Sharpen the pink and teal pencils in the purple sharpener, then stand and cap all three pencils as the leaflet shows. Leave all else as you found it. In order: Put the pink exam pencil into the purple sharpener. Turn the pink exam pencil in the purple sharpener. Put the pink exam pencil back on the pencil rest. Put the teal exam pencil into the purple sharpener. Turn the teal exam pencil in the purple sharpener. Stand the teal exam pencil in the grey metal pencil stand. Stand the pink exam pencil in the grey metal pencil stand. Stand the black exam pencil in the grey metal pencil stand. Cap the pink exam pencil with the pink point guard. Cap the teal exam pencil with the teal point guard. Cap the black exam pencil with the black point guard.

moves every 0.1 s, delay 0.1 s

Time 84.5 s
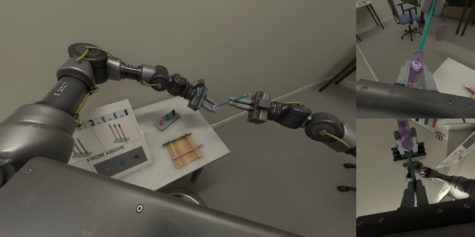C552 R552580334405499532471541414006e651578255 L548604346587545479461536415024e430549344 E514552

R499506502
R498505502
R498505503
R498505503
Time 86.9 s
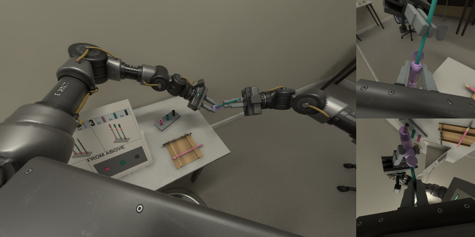C552 R550588338401515500508554416006e643569273 L548604346587545479461536415024e430549344 E514552

hold
hold
R500500499 L500500500500500500500
hold
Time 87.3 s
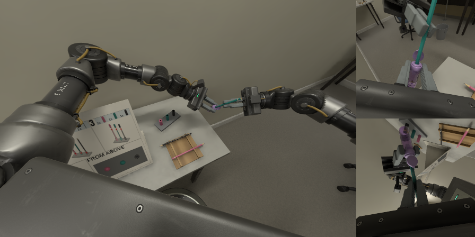C552 R550588338401515500508554416006e643569273 L548605347586546479461536415024e430549344 E514552

hold
hold
hold
hold
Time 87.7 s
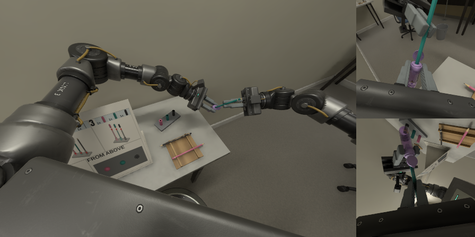C552 R550588338401515500508554416006e643569273 L548605347586546479461536415024e430549344 E514552

R500499500500500500513
hold
hold
hold
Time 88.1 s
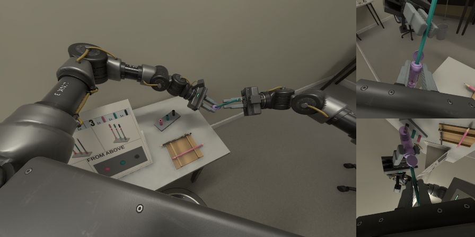C552 R550588338401515500508554416019e643569273 L548605347586546479461536415024e430549344 E514552

R501499500500501498500 L500499499
R503498499500504494500
R506496497501508488500
R510492495502512480500
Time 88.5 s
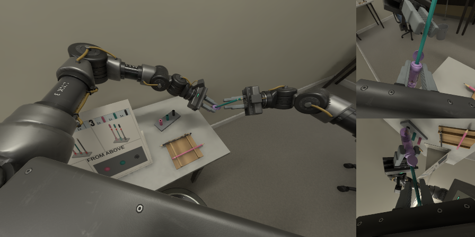C552 R550588338402520504508553416019e644568272 L548604347586546479461536415024e430549344 E514552

R511490494502516475500
R510488493503518471500
R507489493503519469500
R504489494503519469500
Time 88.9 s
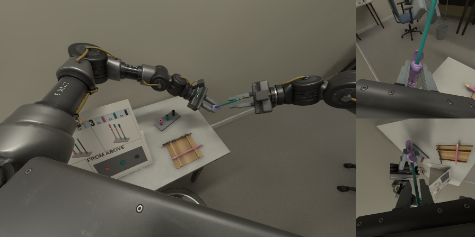C552 R554584335418551525508554416019e649555267 L548604347586546479461536415024e430549344 E514552

R501492495502519470500
R498494495502519470500e472442530
R497495496502516474500
R497496498502512480500
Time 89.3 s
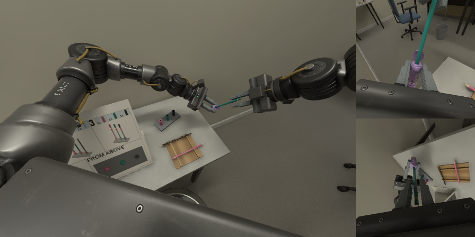C552 R555581333453576544508554416019e643535273 L548604347586546479461536415024e430549344 E514552

R498498499501508488500
hold
R501500500500501498480
hold
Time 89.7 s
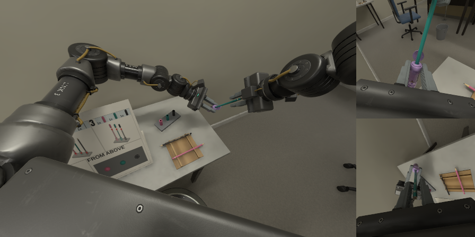C552 R554580333469581550508554416019e634523281 L548604347586546479461536415024e430549344 E514552

hold
hold
hold
L500500500
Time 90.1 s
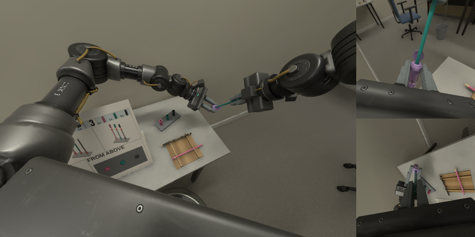C552 R554580333470581550508554416007e633523281 L548604347586546479461536415024e430549344 E514552

hold
hold
R498503501495512508500
R498505502490525516500
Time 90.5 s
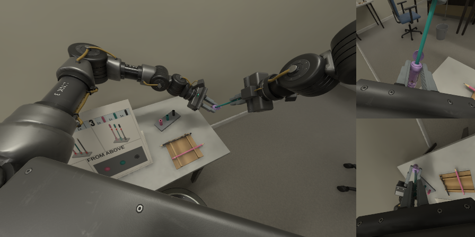C552 R554580333470581550507554416006e633523281 L548605347586546479461536415024e430549344 E514552

R498505503486538524500
R498504503483546528500
R498503502481551531500e499501502
R499503501481552531500
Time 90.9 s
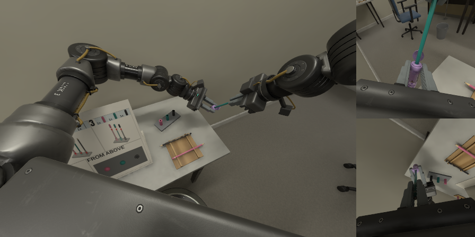C552 R554581334469581549447529420006e633524282 L547605347586547480461536415024e430549344 E514552

R499503501483545527500
R499502501487535522500
R500502501492521513500
hold
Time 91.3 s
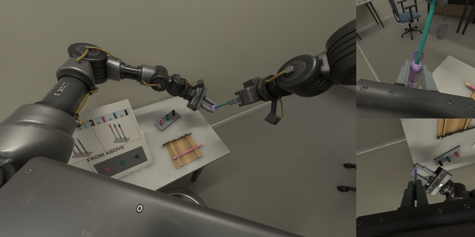C552 R554581334469582549409490460006e633524282 L547605347586546480461536415024e430549344 E514552

hold
hold
R499503501500500500510
R499503501500500500509
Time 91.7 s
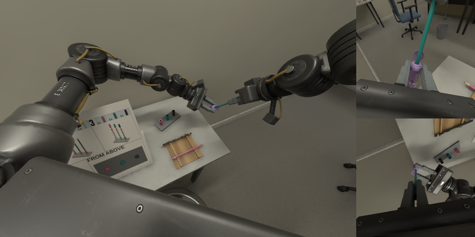C552 R554581334469582549408487464006e633524282 L547605347586546480461536415024e430549344 E514552

hold
hold
R501497499503494496500
R502494497507482489500
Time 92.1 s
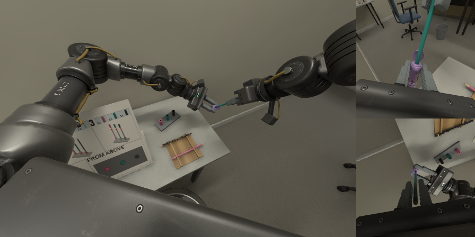C552 R554582334469582549408487463015e633525283 L548604347586546479461536415024e430549344 E514552

R503493496512469481500
R502496498516458474500e501494496
R500499499518450469500e500496499
R499500500519448468500
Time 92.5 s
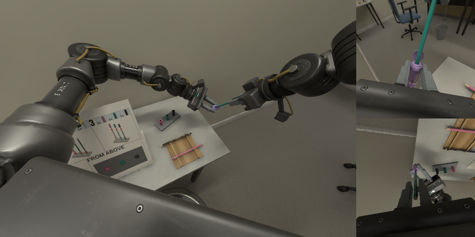C552 R554580333470581550435520427015e633523282 L548604347586546479461536415024e430549344 E514552

R499500500519448468500
R500500500519448469500e499497499
R501500500520447468500
R501499500520448468500
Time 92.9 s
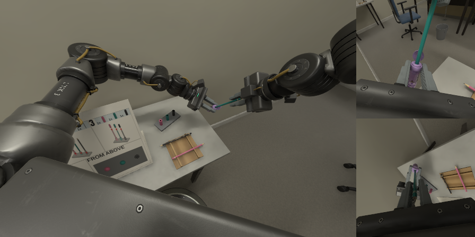C552 R554580333469582549513554417015e633523282 L548604347586546479461536415024e430549344 E514552

R500500499520448468500
R499500500519448468500
R500500500519448468500e500498499
R500500500519448469500
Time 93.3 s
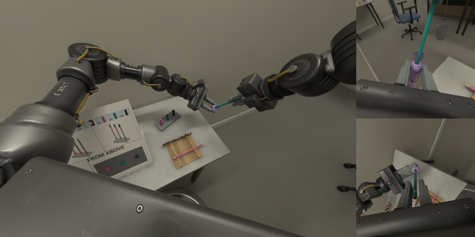C552 R554580333470582549581549468015e633523281 L548604347586546479461536415024e430549344 E514552

R500500499519448468500
R500500499520447468500
R500500500520447468500e499497499
R500500500519448468500
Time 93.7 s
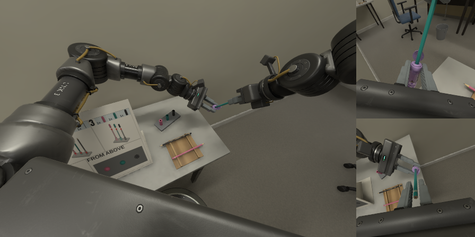C552 R554580333470581549590508542015e633522281 L548604347586546479461536415024e430549344 E514552

R500499500519448468500
R500499500519447468500
R500500500519447468500
R500500500519448469500e500498499
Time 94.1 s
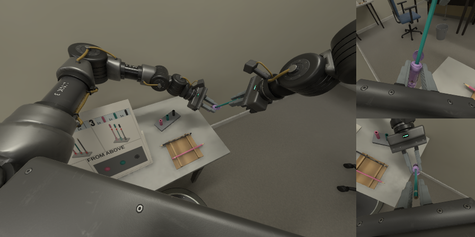C552 R554580333470582549533461586015e633522281 L548605347586546479461536415024e430549344 E514552

R500500500520448469500
R500500500520448468500
R500500499518452471500
R500500500515459475500
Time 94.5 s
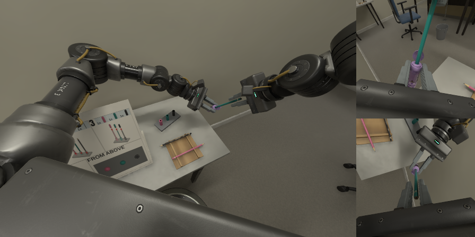C552 R554580333470581550453442567015e633522281 L548605347586546479461536415024e430549344 E514552

R500500500510472483485e500496498
R500500500505486491500
hold
hold
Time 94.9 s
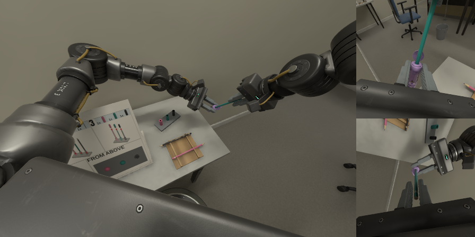C552 R554580333470581549424448539007e633521280 L548605347586546479461536415024e430549344 E514552

R500500500
hold
R499501501497507504500
R498504502493518511500
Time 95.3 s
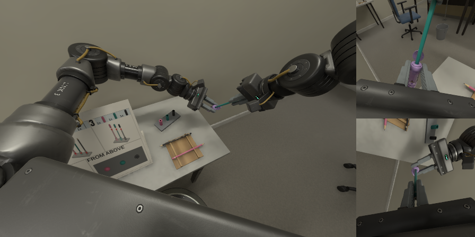C552 R554580333470581549425448540006e633520280 L548605347586546479461536415024e430549344 E514552

R498506503488531519500
R498506503484543526500
R499505503482550530500
R499504502481552532500
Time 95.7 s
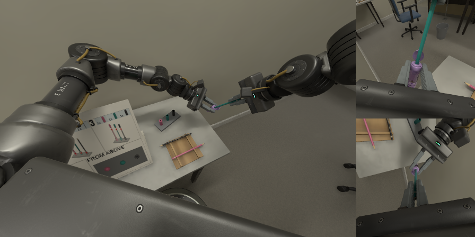C552 R554581334469582549467443575006e633522281 L547606347586547480461536415024e430549344 E514552

R499504502481553532500e499502502
R499504502480553532500
R499503501480553532500
R499503501480553532500
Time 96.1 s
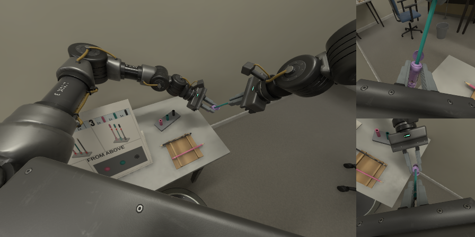C552 R554581334469582549548469582006e633522282 L547606347586547480461536415024e430549344 E514552

R499504501481553532500
R499504502481553532500e498503503
R499503502480553532500e498500502
R499503502480553532500
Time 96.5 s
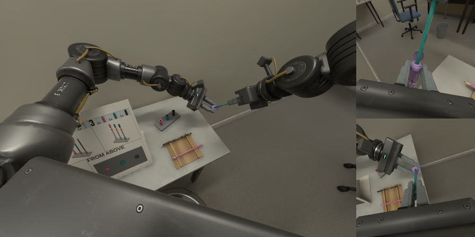C552 R554581334469581549594518529006e633524282 L547606347586547480461536415024e430549344 E514552

R499503502480553532500
R499504501480554532500
R499504502481553532500
R499504501481553531500e498502503
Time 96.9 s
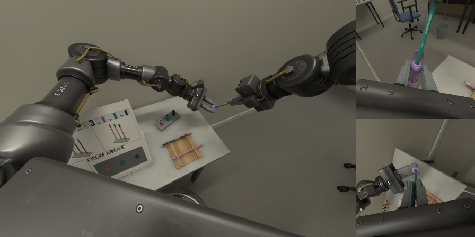C552 R554581334469581549571554455006e633524282 L547606347586547480461536415024e430549344 E514552

R499503502480553532500e498500502
R499503502480553532500
R499503502480554532500
R499504501480553532500
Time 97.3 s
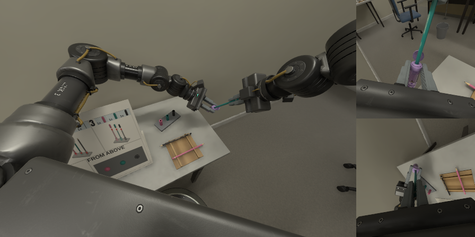C552 R554581334469581549496551414006e633524282 L547606347586547480461536415024e430549344 E514552

R499504501480553532500
R499504501481553532500e499503502
R499503502482548529500e499500501
R499503502485541525500
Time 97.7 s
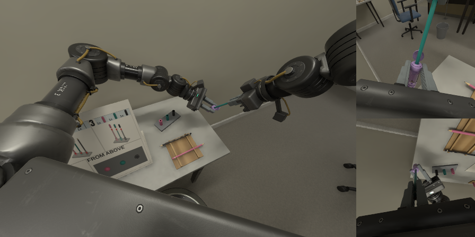C552 R554581334470581549419506441006e633525283 L547606347586547480461536415024e430549344 E514552

R499503502489528517500
R499503501495514509500
hold
hold
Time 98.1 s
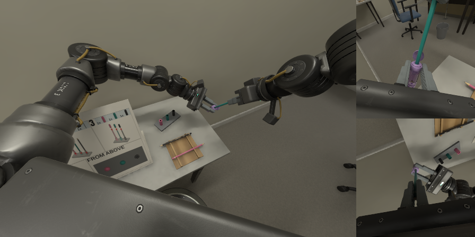C552 R554581334469581549408488463006e633525283 L547606347586547480461535415024e430549344 E514552

R499503502
R499503502500500500510
R499504502500500500509
hold
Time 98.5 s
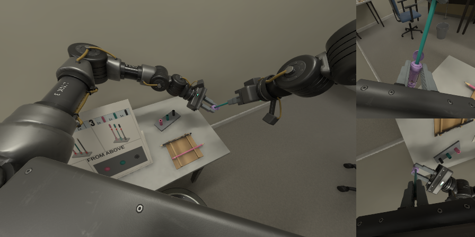C552 R554581334469581549408487463006e633525283 L547606347586547480461535415024e430549344 E514552

hold
R500499500501498499500
R502495497504488493500
R503492495509476485500
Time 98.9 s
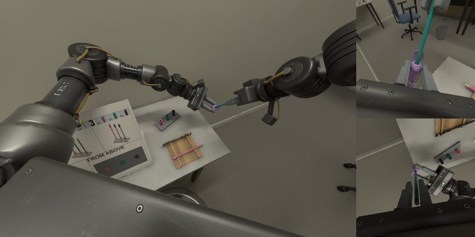C552 R553582334469581549409489461015e633526283 L548604347586546479461536415024e430549344 E514552

R502494496514463477500
R501497498518454471500
R500500500519449469500e501497498
R500500500519447468500
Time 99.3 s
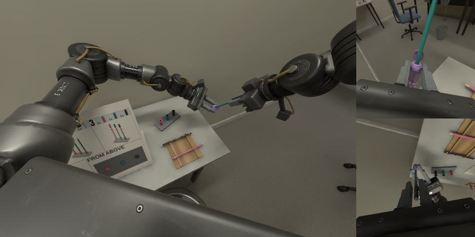C552 R554580333470581550443526422015e633524282 L548604347586546479461536415024e430549344 E514552

R500500500519448468500
R500499500520447468500
R500500500520448468500
R500500500519448468500e500497499
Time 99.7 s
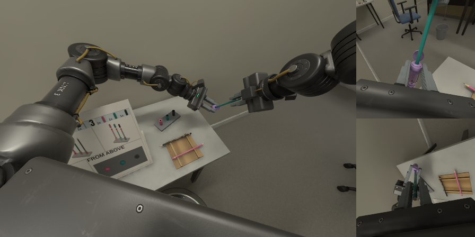C552 R554580333469581549523557421015e633524282 L548604347586546479461536415024e430549344 E514552

R500500500519447468500
R499499500519448468500
R500499500520448469500
R500500500520448469500
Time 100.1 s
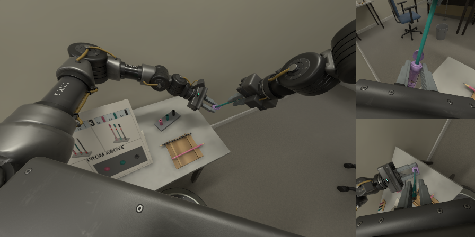C552 R554580333470582549586545478015e633523281 L548604347586546479461536415024e430549344 E514552

R500500500519448469500e500497499
R500500499520448468500
R500499499520448468500
R500500499520448468500
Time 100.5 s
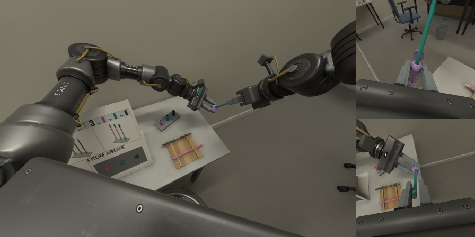C552 R554580333469581549586502550015e633523281 L548605347586546479461536415024e430549344 E514552

R500500500519447468500
R500501500519448468500e499497499
R500500500519448468500
R499499500519448468500
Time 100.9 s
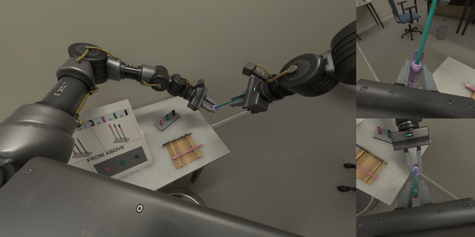C552 R554580333470581549524456587015e633522281 L548605347586546479461536415024e430549344 E514552

R500499500520447468500
R500500500519449469500
R500500500516456473500e500499500
R500500500513465478485
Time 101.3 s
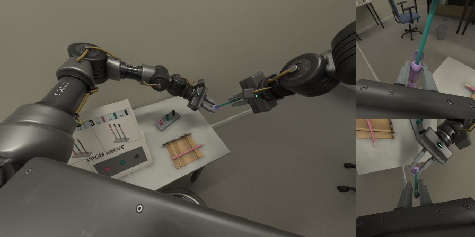C552 R554580333470581550446443561015e633522281 L548604347586546479461536415024e430549344 E514552

R500500500508479487500
R500500500503491495500
hold
R500500500499502502500
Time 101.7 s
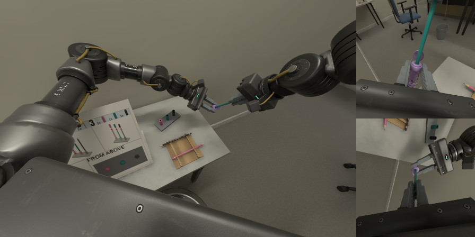C552 R554580333470581549424448539006e633522281 L548604347586546479461536415024e430549344 E514552

R499503501495512508500
R497505502491525515500e498501503
R497506503486538523500e497501504
R498505503482547528500
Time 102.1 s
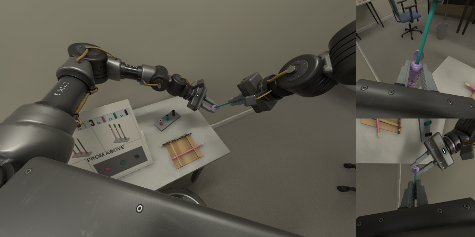C552 R554581333470581550450442564006e633522281 L547605347586547480461536415024e430549344 E514552

R499505502481551531500
R499504502480553532500
R499504502480553532500
R499503502480553532500e499502502
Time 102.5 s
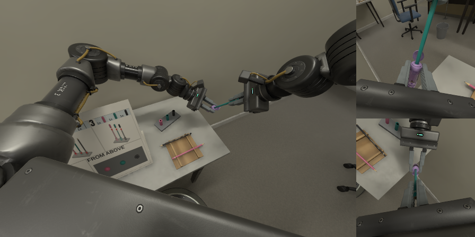C552 R554581334469582549518454587006e633523282 L547606347586547480461536415024e430549344 E514552

R499504501481553532500
R499503501481553532500
R499503501481553532500
R499503502480554533500e499502502
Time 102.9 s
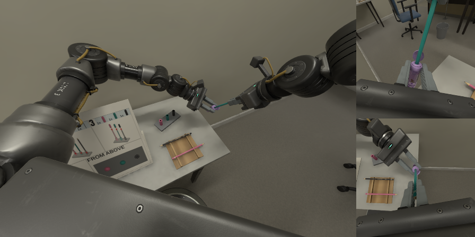C552 R554581334469581549584498555006e633524282 L547606347586547480461536415024e430549344 E514552

R499504502480553532500
R499503502480553532500
R499504501480554532500
R499504501480553532500
